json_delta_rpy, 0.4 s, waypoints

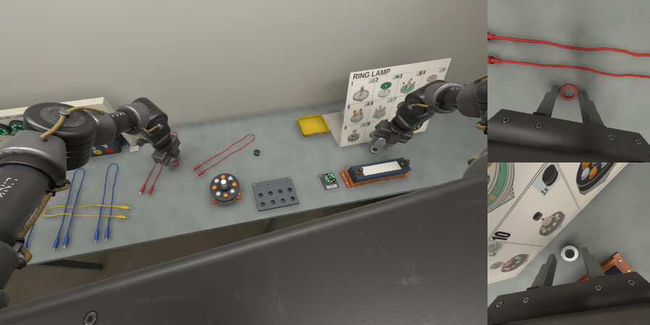R 444 -689 841, 7 -5 -100, -56 -83 0, 48. L 598 149 813, 0 0 -100, 83 -56 0, 41. Base. Head -15 60. Camera 115 -18 1544, 48 -13 -87, -26 -97 0

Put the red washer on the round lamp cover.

{"left": {"position": {"x": 0.5, "y": 0.9, "z": 7.0}, "grip": 0.27}, "base": {"forward": 0.2, "left": 0.0, "turn_left": 0.0}}
